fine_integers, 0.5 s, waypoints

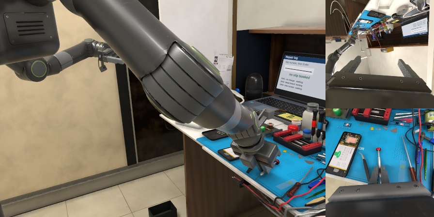R 308 -619 19, 50 -28 -82, -48 -88 0, 7. L 595 -76 300, -10 -98 -17, 96 -14 23, 110. Camera -392 -607 428, 88 35 -31, 35 -93 -7
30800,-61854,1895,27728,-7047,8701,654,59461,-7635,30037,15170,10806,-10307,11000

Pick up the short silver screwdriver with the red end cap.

31126,-61392,8423,27725,-7044,8703,37,59332,-7773,29183,16023,9241,-9040,11000
